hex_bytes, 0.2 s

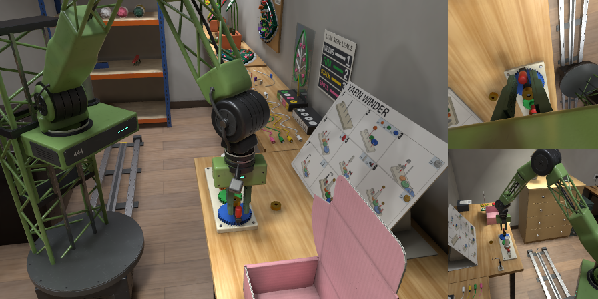R 33 520 644, 0 100 0, -99 0 -14, 25. Base. Camera 580, 0 48 88, 100 0 0

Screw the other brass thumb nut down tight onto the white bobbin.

7FB7F876F7FC7FC7B6C19800800800
